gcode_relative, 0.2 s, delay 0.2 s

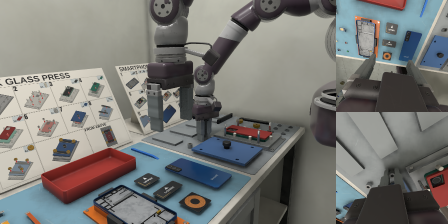R 490 4 14, 1 0 -100, -33 -94 -1, 16. L 369 308 174, 1 0 -100, 2 -100 0, 88. Base. Camera 38 686 322, 65 -72 -25, -75 -66 -4

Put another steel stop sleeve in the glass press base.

T1 G91 G1 X-5.5 Y-14.4 Z27.0 A-0.1 B0.0 C-6.0 S8.9
